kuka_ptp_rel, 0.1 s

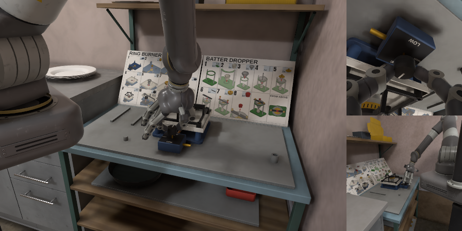R joints 65 42 55 133 -39 21 -144, 483 -9 877, 20 35 -92, -87 49 -1, 27, tips 0 -27 175, 30 96 176, 0 24 178, -30 94 176. Torso joints 769. Base. Camera -9 -561 1231, 61 68 -39, 75 -66 2

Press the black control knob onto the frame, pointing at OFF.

PTP_REL {A1 0.20, A2 0.53, A3 0.21, A4 -0.41, A5 -0.24, A6 0.83, A7 -0.77}
GRIP(12.8)
